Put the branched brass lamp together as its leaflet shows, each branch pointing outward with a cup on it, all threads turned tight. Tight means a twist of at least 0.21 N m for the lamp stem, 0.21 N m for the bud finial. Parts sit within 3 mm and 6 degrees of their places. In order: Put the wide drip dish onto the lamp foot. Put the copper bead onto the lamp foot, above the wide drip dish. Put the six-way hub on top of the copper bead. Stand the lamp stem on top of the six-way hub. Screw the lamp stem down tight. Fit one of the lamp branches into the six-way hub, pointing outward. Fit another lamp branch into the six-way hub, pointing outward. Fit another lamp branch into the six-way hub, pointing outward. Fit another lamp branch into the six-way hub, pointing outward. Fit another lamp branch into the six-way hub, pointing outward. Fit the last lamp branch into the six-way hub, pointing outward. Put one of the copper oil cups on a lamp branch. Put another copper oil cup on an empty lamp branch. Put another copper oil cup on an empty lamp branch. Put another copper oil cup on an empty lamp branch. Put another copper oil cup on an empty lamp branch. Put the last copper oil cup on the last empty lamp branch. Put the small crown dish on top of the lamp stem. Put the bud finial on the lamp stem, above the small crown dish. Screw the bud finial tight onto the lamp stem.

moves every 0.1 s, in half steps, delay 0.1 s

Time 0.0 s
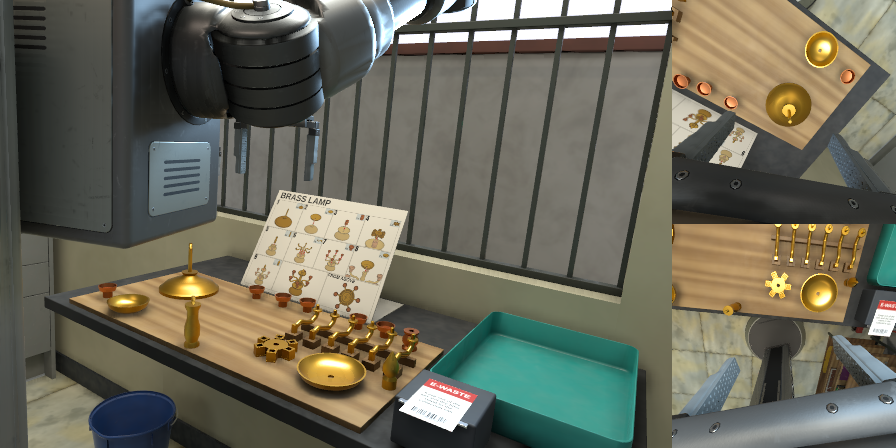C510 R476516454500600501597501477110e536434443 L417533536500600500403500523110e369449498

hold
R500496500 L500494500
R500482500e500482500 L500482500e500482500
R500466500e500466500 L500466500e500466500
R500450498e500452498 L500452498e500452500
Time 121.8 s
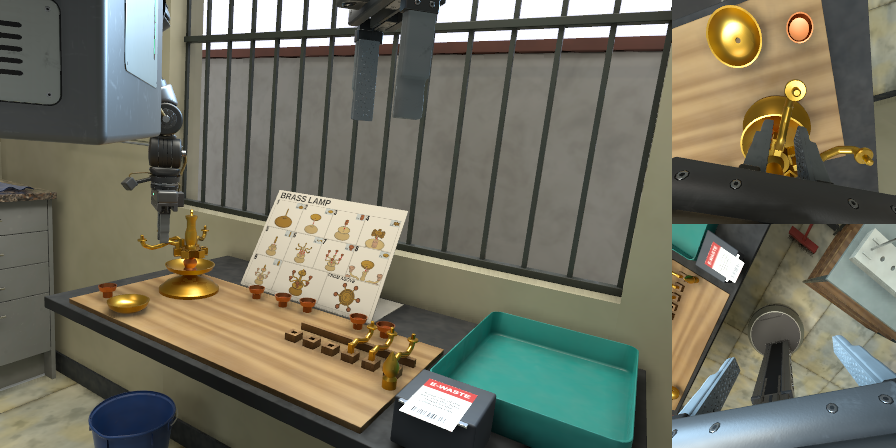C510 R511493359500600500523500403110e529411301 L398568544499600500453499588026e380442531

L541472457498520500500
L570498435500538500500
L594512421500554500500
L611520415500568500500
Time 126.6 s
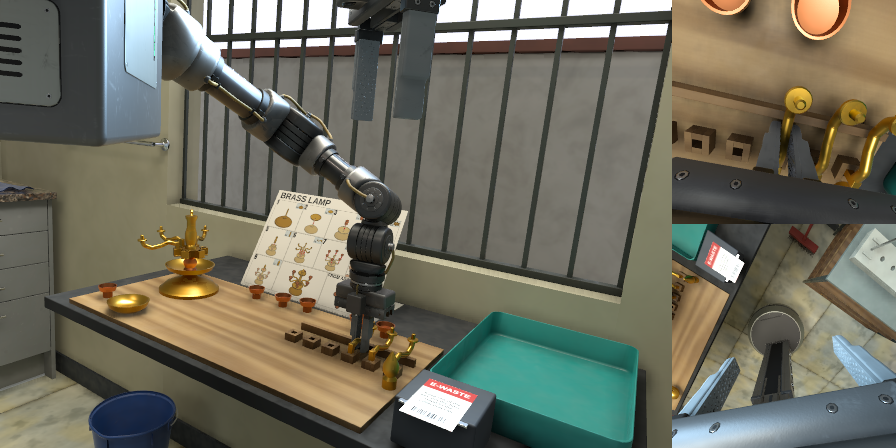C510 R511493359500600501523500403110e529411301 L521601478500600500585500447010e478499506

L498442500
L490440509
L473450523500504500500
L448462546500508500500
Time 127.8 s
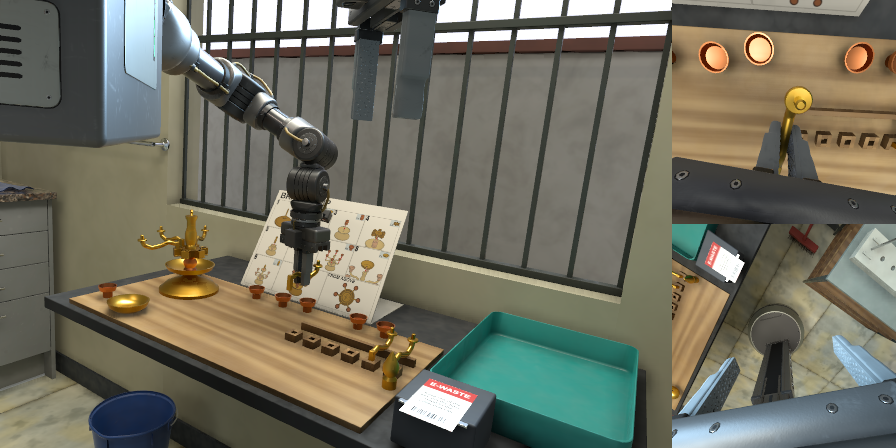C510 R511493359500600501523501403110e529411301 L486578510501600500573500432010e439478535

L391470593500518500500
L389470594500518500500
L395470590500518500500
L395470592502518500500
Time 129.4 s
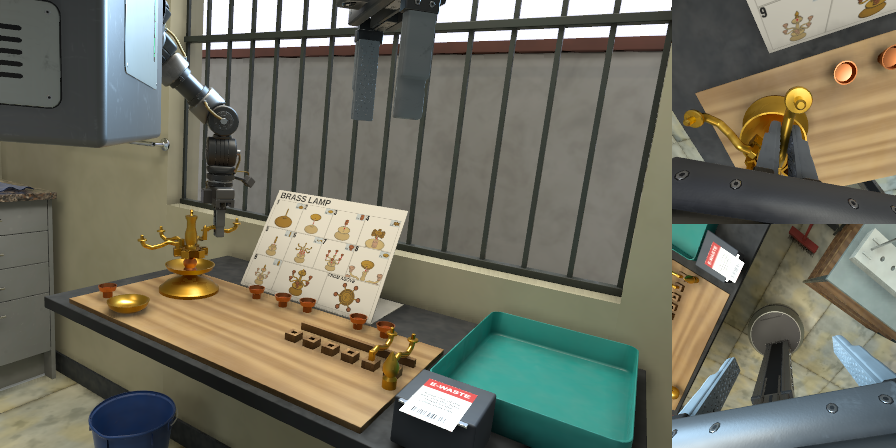C510 R511493359500600501523500403110e529411301 L429568560501600501547500412010e390456536

L498514499500502498500
L496530501497502497500
L496540501497500497500
L500538500
L500530498
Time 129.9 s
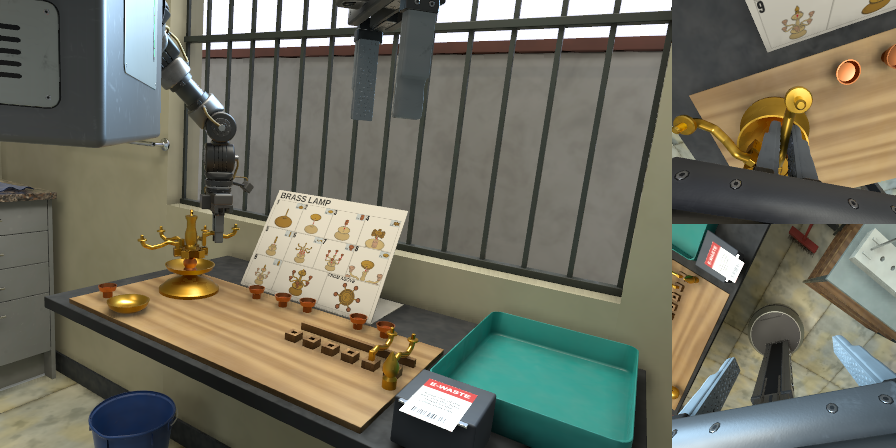C510 R511493359500600501523500403110e529411301 L428573560503600499546498411010e392457537

L500520498
hold
hold
hold
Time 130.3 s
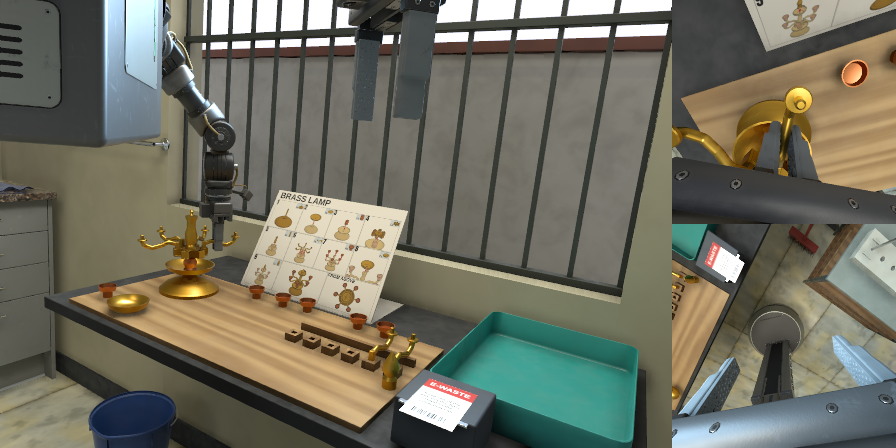C510 R511493359500600501523500403110e529411301 L428577560503600499547498412010e394459537

hold
L500502498500500500516
hold
hold
hold
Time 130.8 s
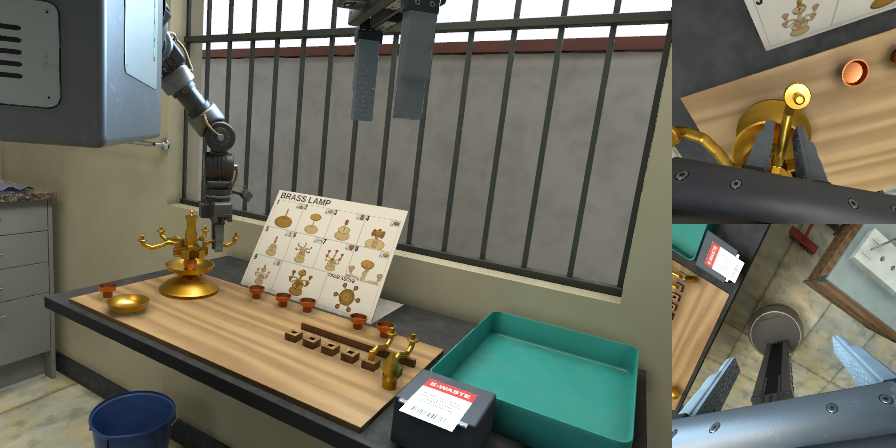C510 R511493359500600501523500403110e529411301 L428578560503600499547498412026e394459537

L500496500
L500478500
L500456500
L498436500e460480489
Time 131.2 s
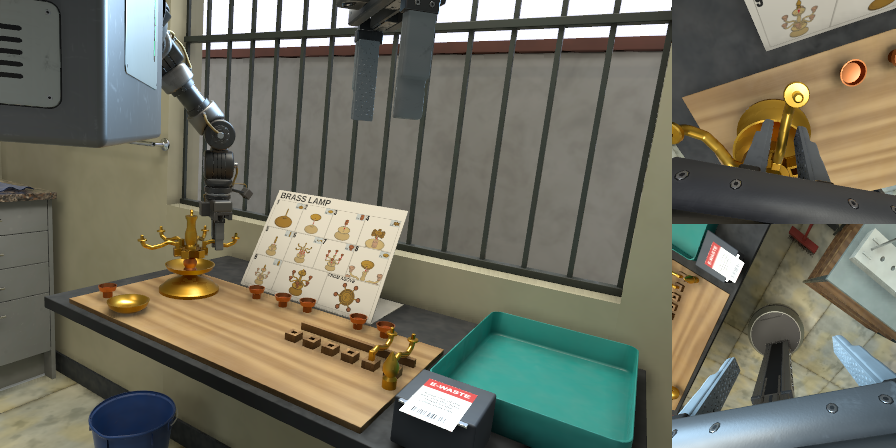C510 R511493359500600500523500403110e529411301 L428575560503600499547498412026e393459537

L501428498
L516446483
L539472466498496500500
L570498441498492500500
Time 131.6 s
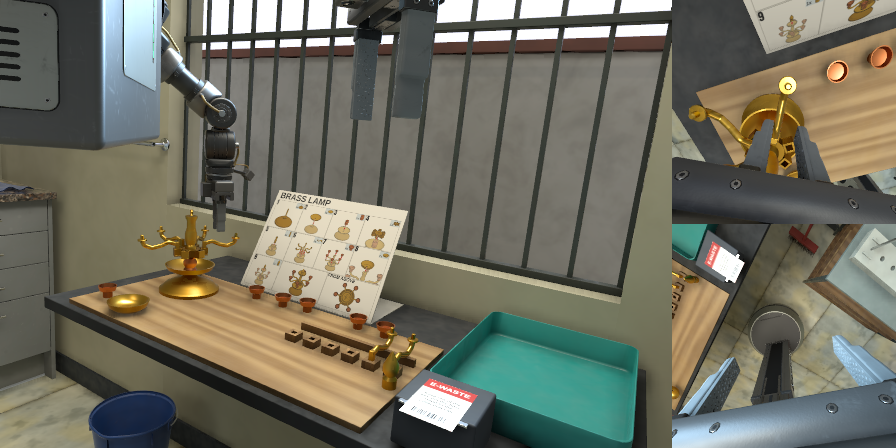C510 R510493359500600501523500403110e528411301 L430563558503600500547498412026e386455535

L593512425498488500500
L606520414500486502500
L606522412500486502500
L609522407500484500500
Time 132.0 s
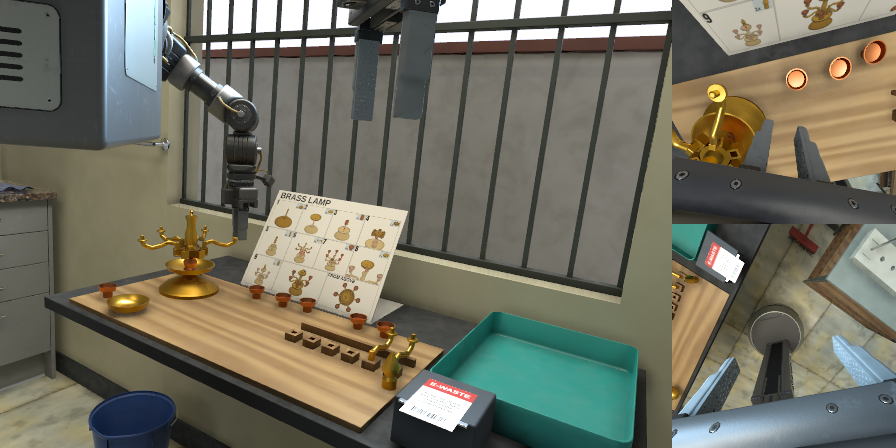C510 R511493359500600500523500403110e528411301 L448565543502600500554498416026e395459538

L605522410500484500500e606540511
L609522407500484502500
L608522411500484502500
L607524409498484500500
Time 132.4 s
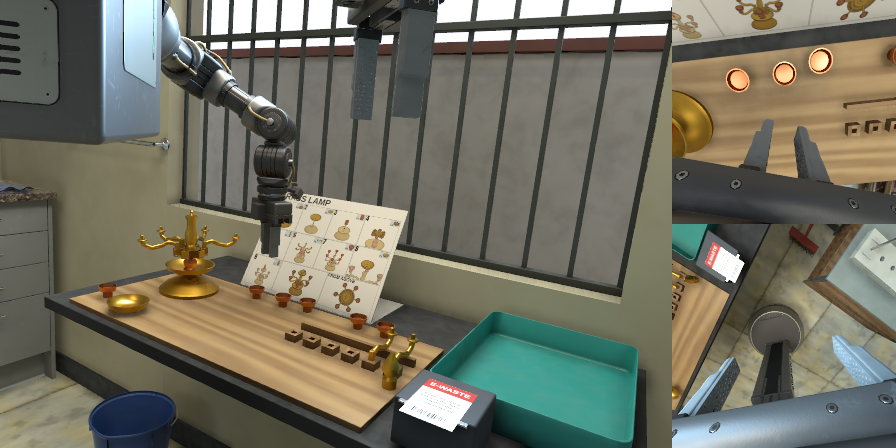C510 R511493359500600501523500403110e529411301 L470570524502600500563499422026e416467540

L609522409500484500500
L607520409500484500500
L607520409500484500500e629534457
L607520409500484502500e629530447
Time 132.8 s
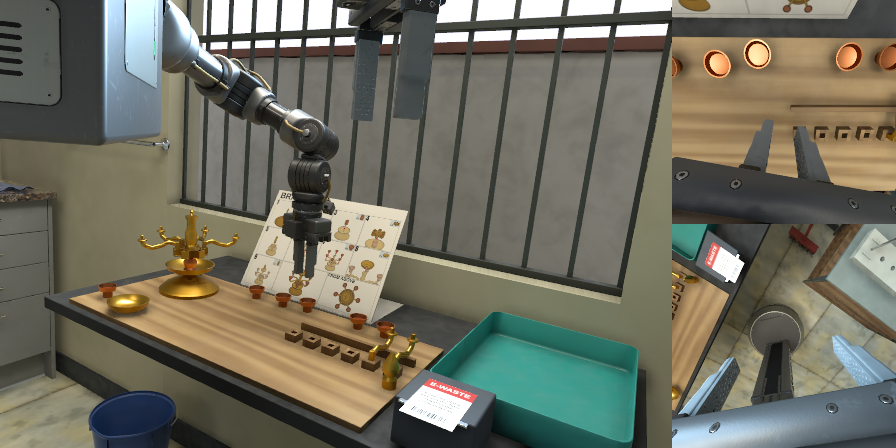C510 R511493359500600500523500403110e529411301 L491575506502600500572499430026e441477535

L607522409500486502500
L605522410500484500500
L602522413500484500500
L592522421500486500500
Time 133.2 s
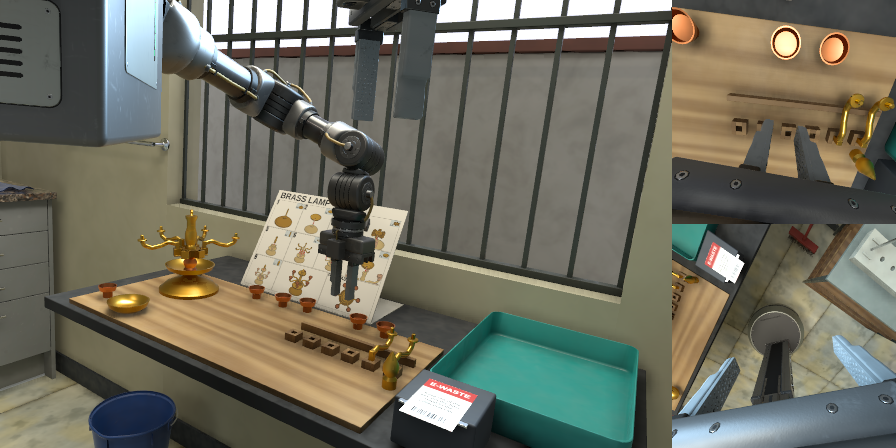C510 R511493359500600501523500403110e529411301 L513579488500600500579500439026e466484522

L581522430500486500500
L563524445500488500500
L549524457500492500500
L529524476
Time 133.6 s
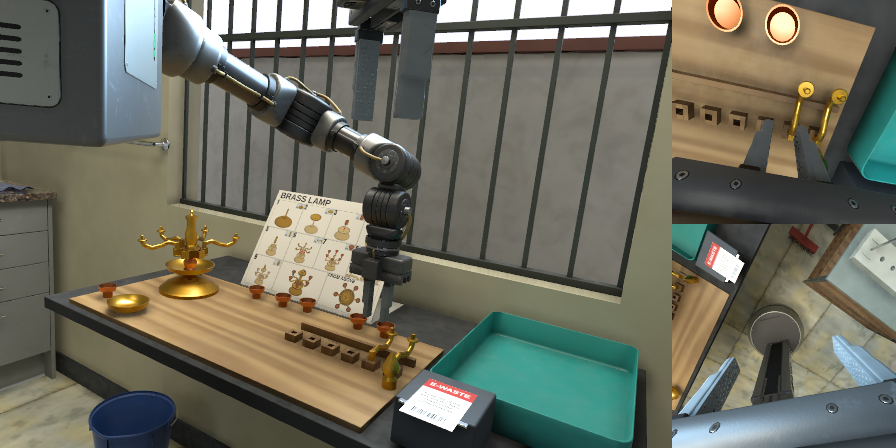C510 R511493359500600501523500403110e529411301 L528584474500600500584500446026e482489507

L516522488
L505514497
L501506498
hold
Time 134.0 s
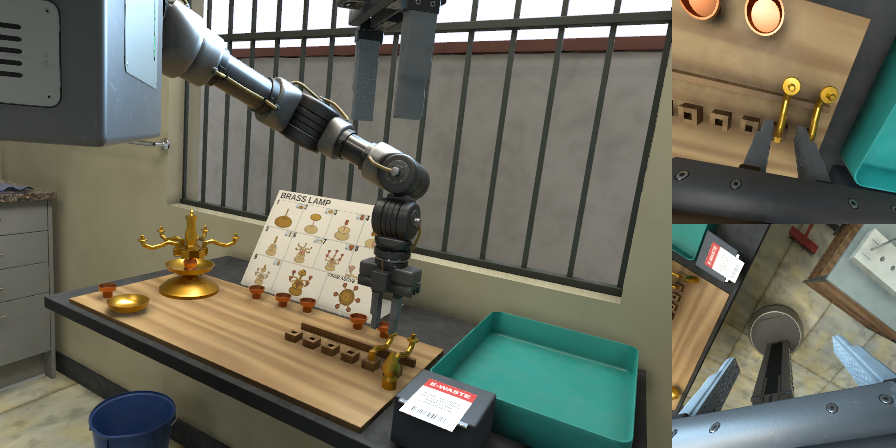C510 R511493359500600501523500403110e529411301 L531587472500600500585500447026e486492501

hold
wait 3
L498500500
hold
hold
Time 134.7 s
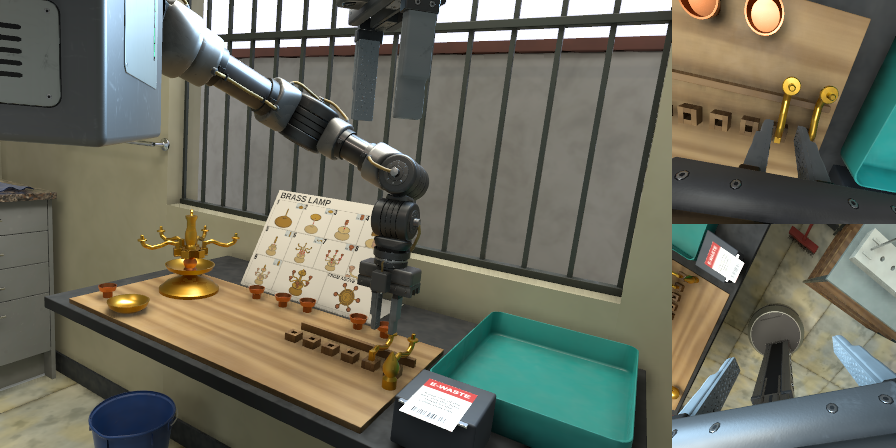C510 R511493359500600501523500403110e529411301 L531588472500600500584500447026e486492502

hold
L498528500
L499554502
L499564502502498500500
L500552502
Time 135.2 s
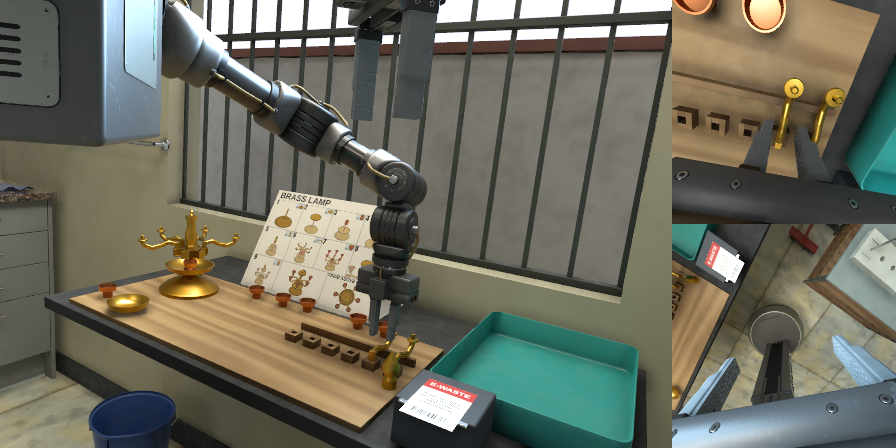C510 R511493359500600501523500403110e529411301 L531593472500600500584500446026e485495500

L500536498
L500522500
hold
L500502500
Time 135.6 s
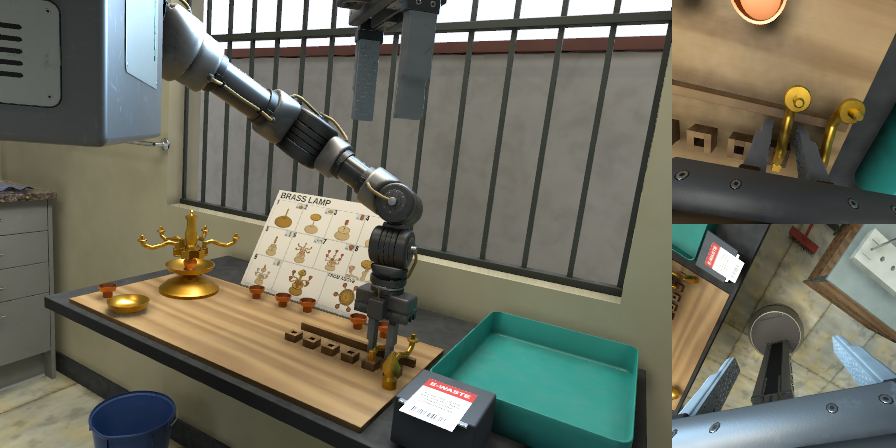C510 R511493359500600501523500403110e529411301 L531601472500600501585500447026e485499496

hold
L500500500
hold
L500500500500502500474
hold
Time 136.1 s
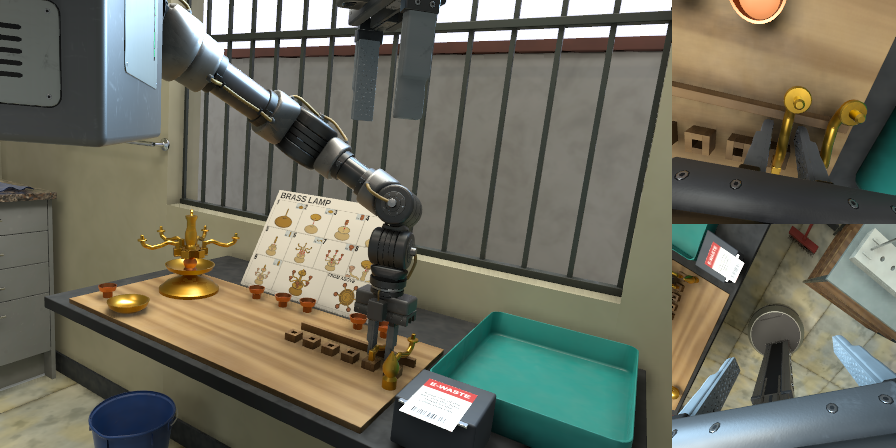C510 R511493359500600501523500403110e529411301 L531601472500600501585500447026e485500496

hold
hold
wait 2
L500490500
L500474500
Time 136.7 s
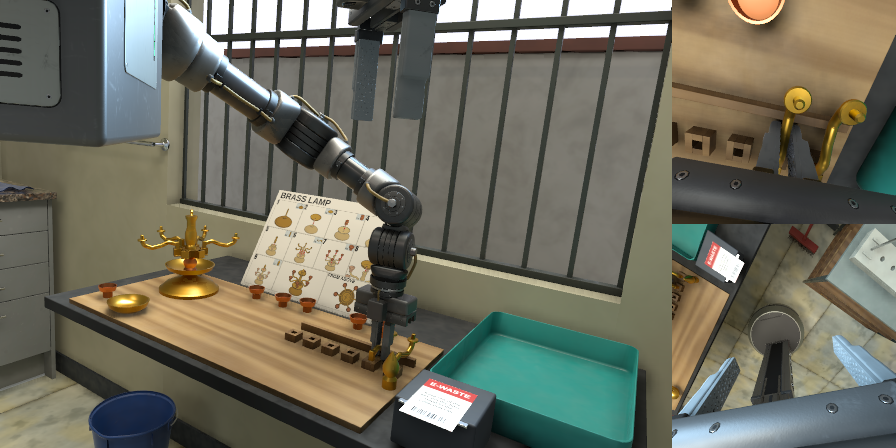C510 R511493359500600501523500403110e529411301 L531601472500600500585500447010e485500496

L500456500
L500442500
L490442509500492500500
L476452527500482500500
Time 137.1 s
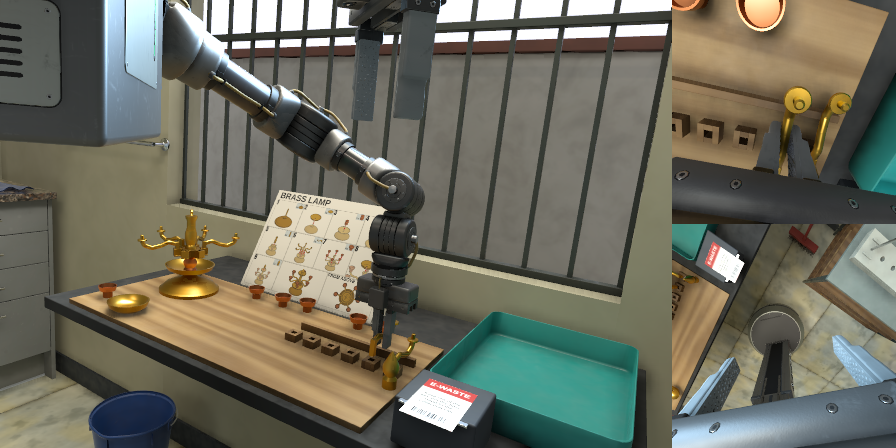C510 R511493359500600501523500403110e529411301 L531594472500600501585500447010e485496500

L451466550498462500500e455478561
L428470567498440500500
L412474576500420500500
L402476576500408502500
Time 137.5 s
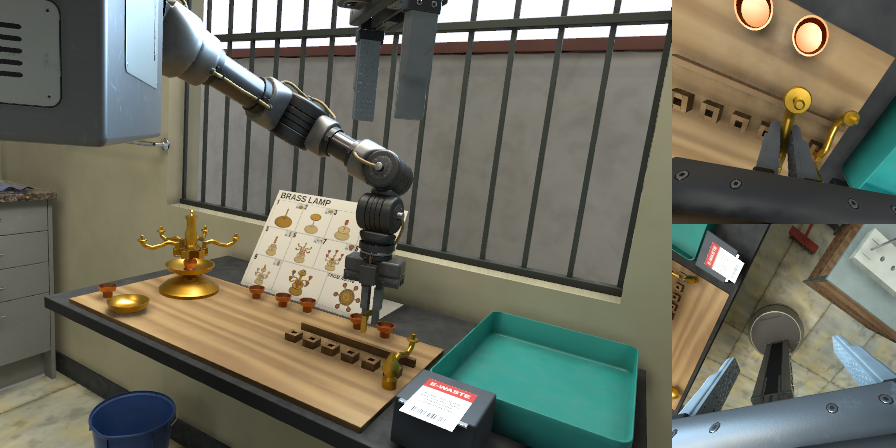C510 R511493359500600501523501403110e529411301 L523586481501600500595500469010e477491511

L399478573500402502500
L398476569500400500500
L397478567500398500500
L397478565500400502500
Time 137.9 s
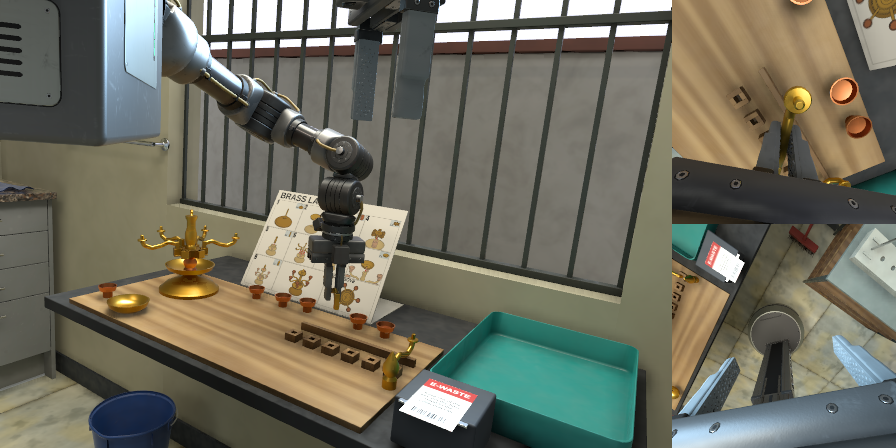C510 R511493359500600501523500403110e529411301 L503581496500600501594499534010e456489526

L394478562499398502500
L393478560498400500500
L391476558500398500500e390450532
L390476554500398502500e393444525
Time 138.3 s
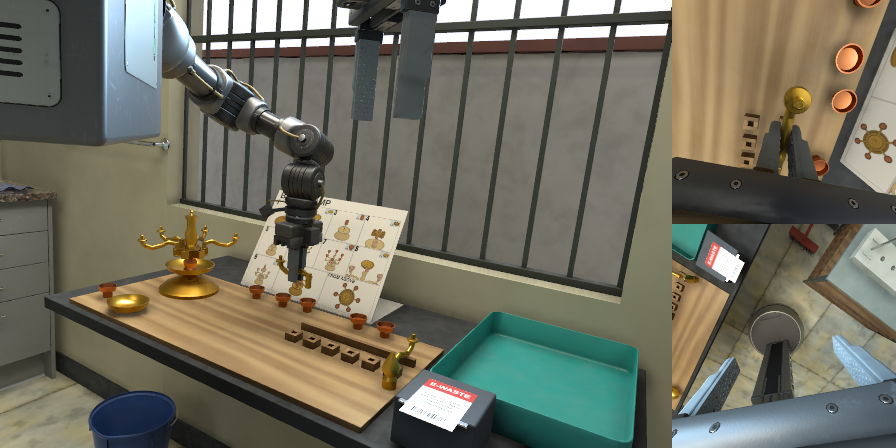C510 R511493359500600501523501403110e529411301 L482577508499600500550500587010e434483535

L391476550498400500500e395438516
L387478551498400500500
L387476549500400500500
L386476545500400500500
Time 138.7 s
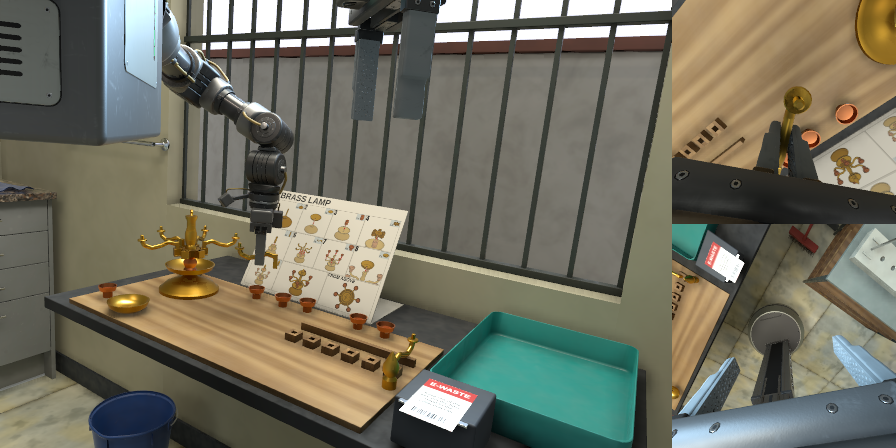C510 R511493359500600501523501403110e529411301 L460572520499600500482500598010e412471539

L387476543500400500500
L386478539498400500500
L387480535498400500500e422428476
L392482531500406500500
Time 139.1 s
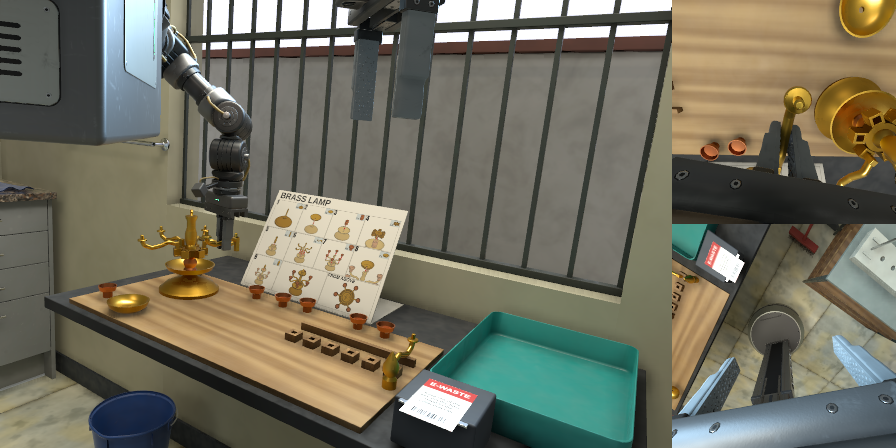C510 R511493359500600501523500403110e529411301 L437568528499600499422500563010e394455537

L405488524500420500500
L419496516500442500500
L442506508500462500500
L466514504
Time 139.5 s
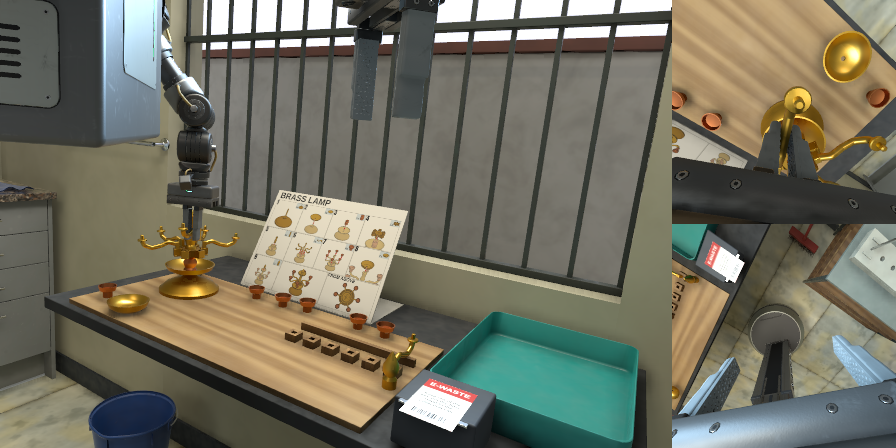C510 R510493359500600501523500403110e529411301 L417565534500600498401500512010e383444533

L484514502500494500500
hold
hold
hold
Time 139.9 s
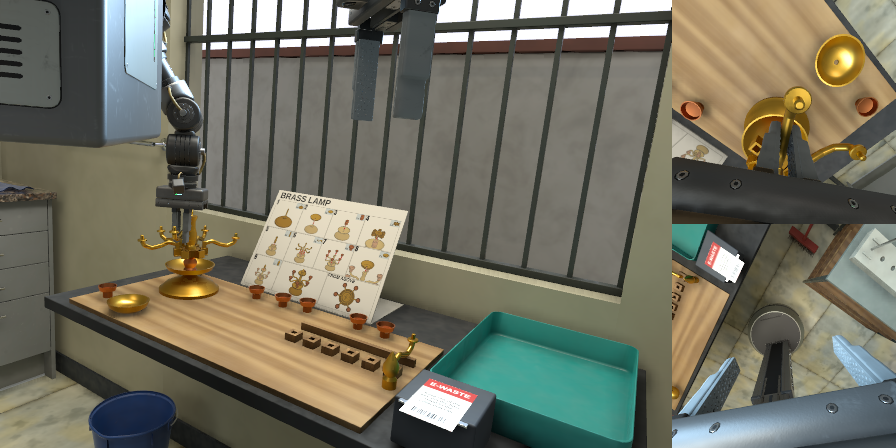C510 R511493359500600501523500403110e529411301 L412568534500600498400500503010e382444532

hold
hold
L502500500
L504500499
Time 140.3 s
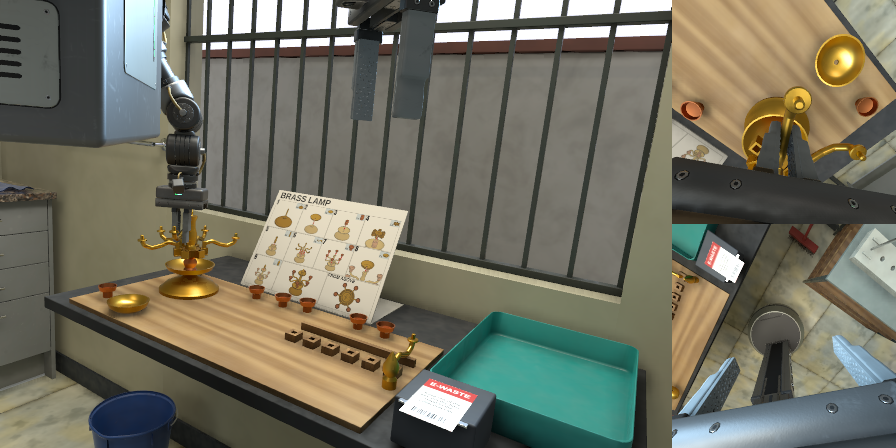C510 R511493359500600501523500403110e529411301 L412568534500600498400500504010e382444532

hold
hold
hold
L499514502500500502500
L497530505
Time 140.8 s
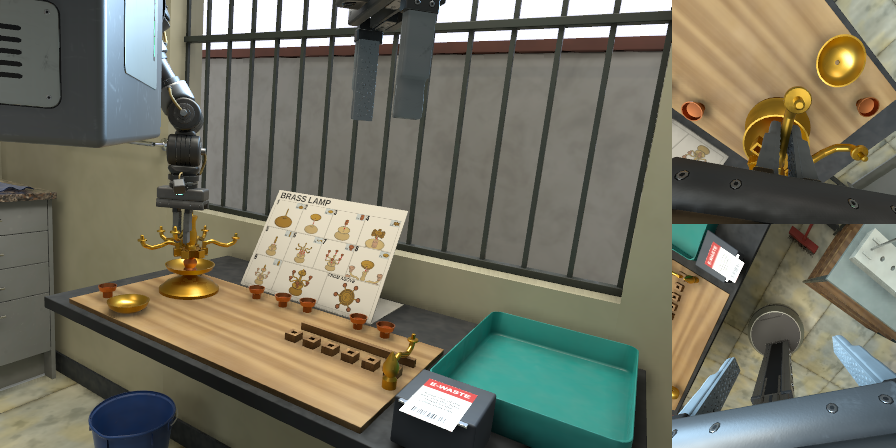C510 R511493359500600501523500403110e529411301 L413568534500600498400500504010e382444532

L497540503
L496538501
L498530500
L500520498
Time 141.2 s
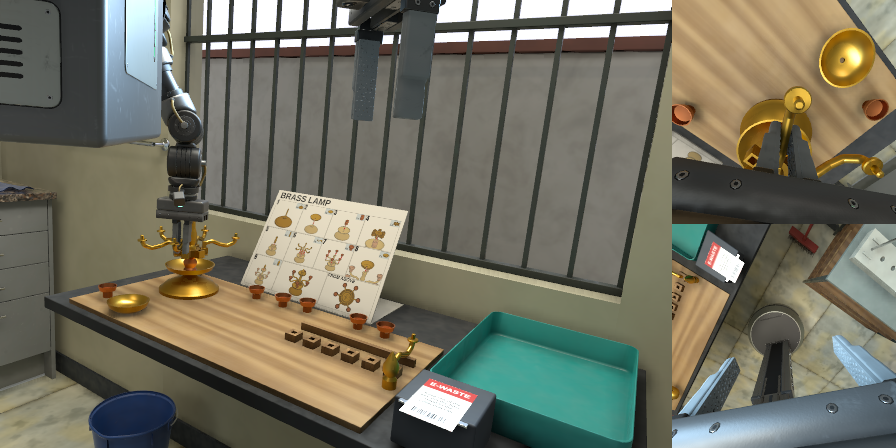C510 R511493359500600501523500403110e529411301 L413576535499600498400500504010e385449534

L500508500
hold
hold
hold
L500500500500500500516
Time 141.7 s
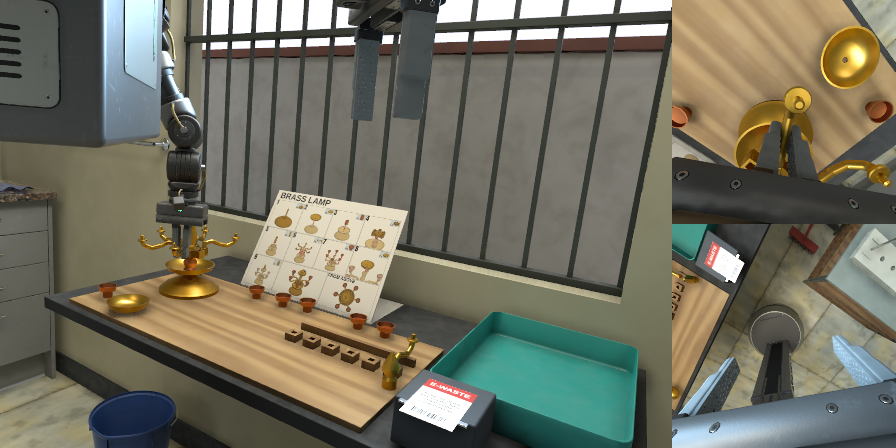C510 R511493359500600501523501403110e529411301 L412577535499600499400499504010e387451535

hold
hold
hold
hold
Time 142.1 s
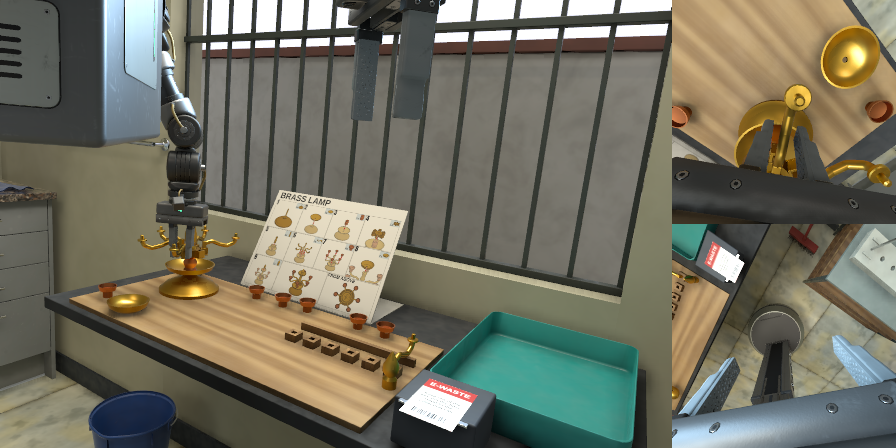C510 R511493359500600501523500403110e529411301 L412577535499600499400500504026e387451535

L500500498
L500496498
L500480500
L500458502
L500436502
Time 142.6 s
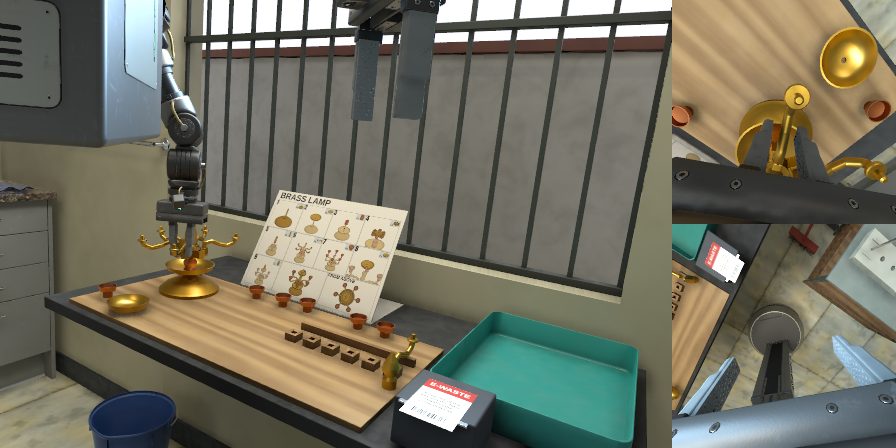C510 R511493359500600501523500403110e529411301 L413575535500600499400500504026e386450535

L504430499498502500500
L526446504500512500500
L556472509500526500500
L593496508500550500500
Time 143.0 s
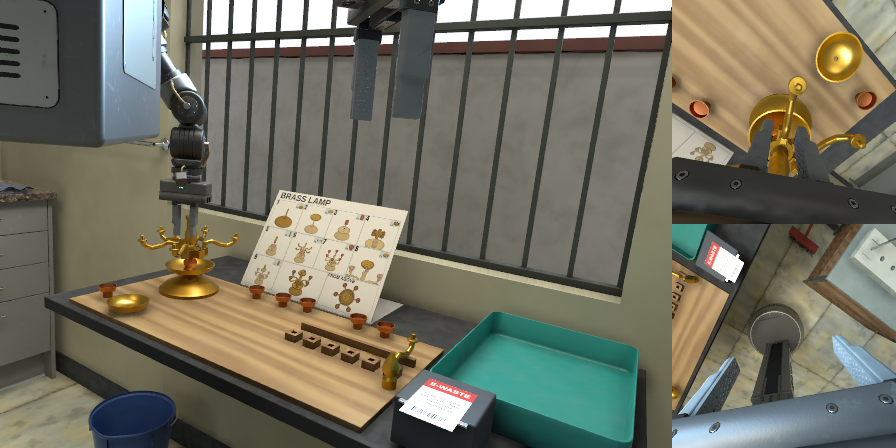C510 R510493359500600501523501403110e529411301 L416563535500600499400500509026e381442532

L618508503500570502500
L636516491500586500500
L642518481500594500500
L641520469500598500500
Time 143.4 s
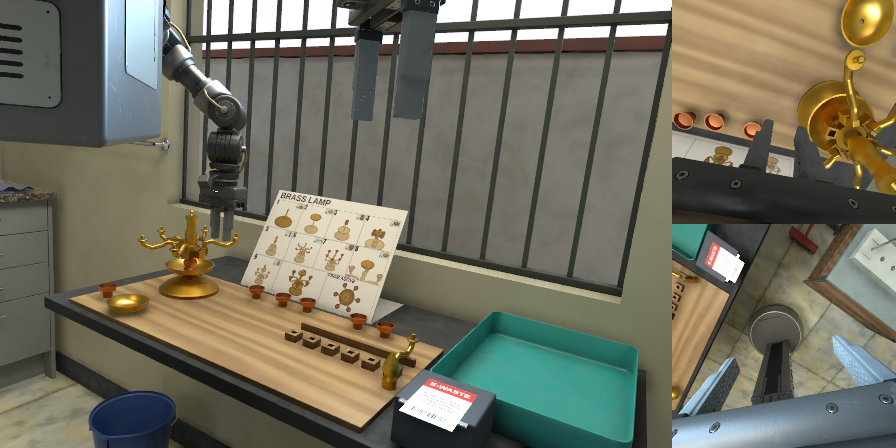C510 R511493359500600500523500403110e529411301 L440565535499600499417500556026e392452537

L639520461502600500500
L637520455502600500500e616580504
L636522451500600500500
L635522446500600500500
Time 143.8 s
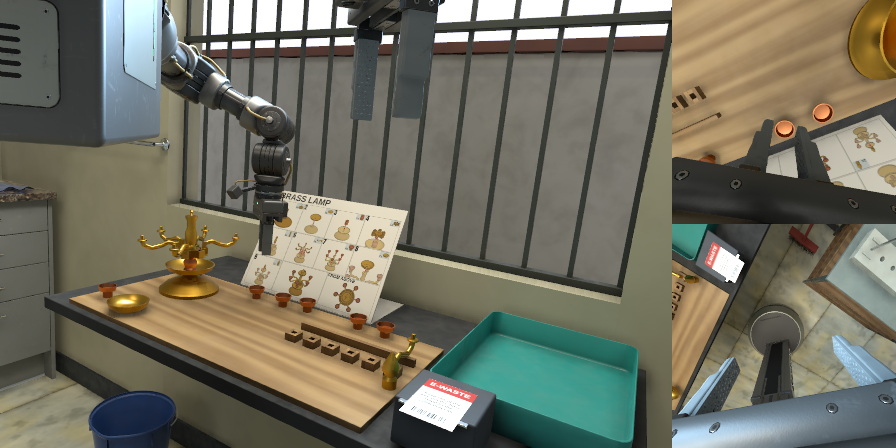C510 R511493359500600501523500403110e529411301 L467569527499600500473500596026e412471539

L629522439500600500500
L629520431501602498500e632536469
L624520426501600498500e634522460
L620520420500602498500e638510451
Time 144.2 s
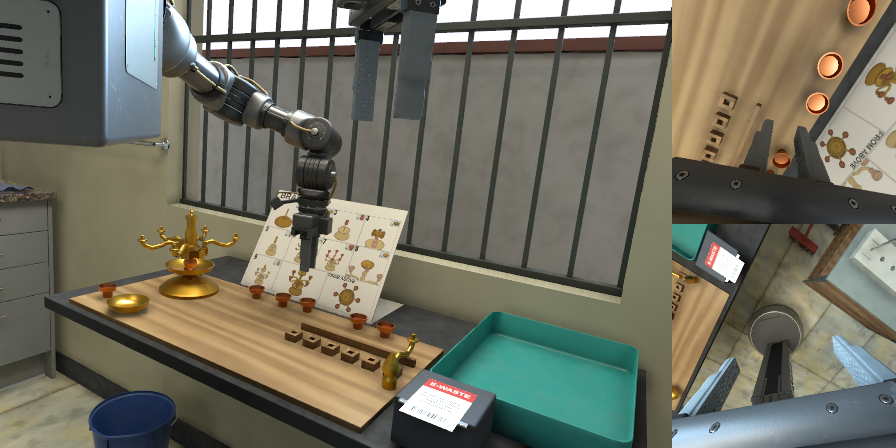C510 R511493359500600500523500403110e529411301 L493573514499600500542500591026e438481535

L615520417500600500500e630508443
L614520412500602500500
L611520406500602500500
L601520402500600498500
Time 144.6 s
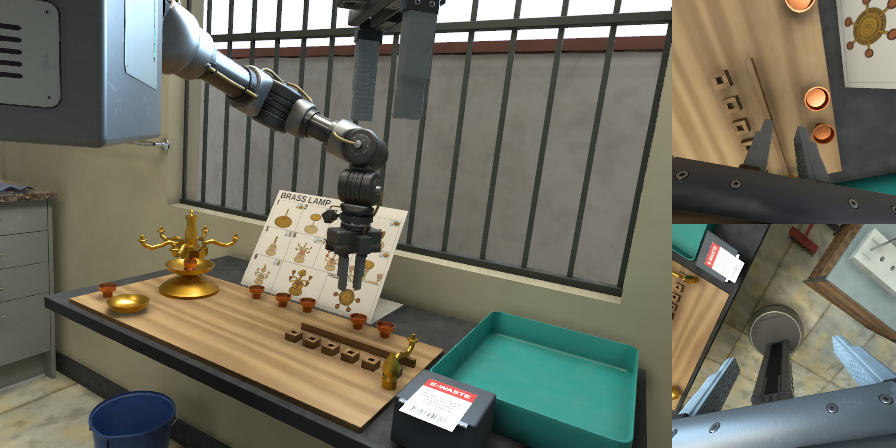C510 R511493359500600500523500403110e529411301 L517578497499600500591501542026e465484523

L593520400500598498500
L579520402500596498500
L566520409500590498500
L547522424500570500500
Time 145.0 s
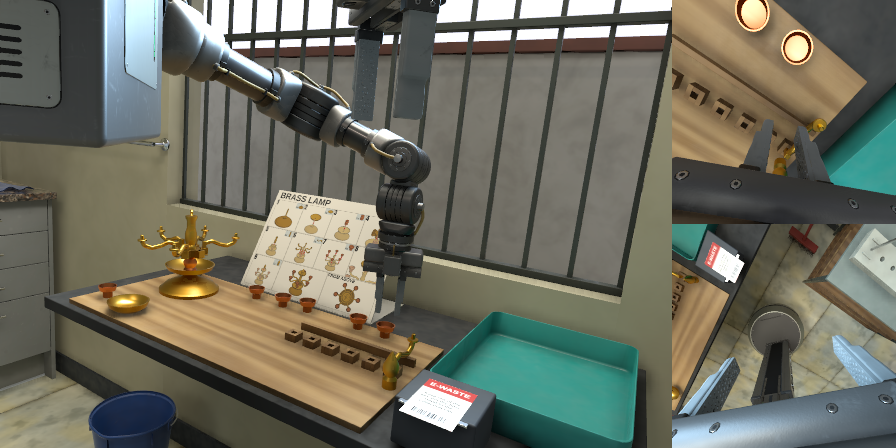C510 R511493359500600501523500403110e529411301 L535582477500600500597500475026e485486505

L534522440500550500500
L519524460500528498500
L507522480
L500514494
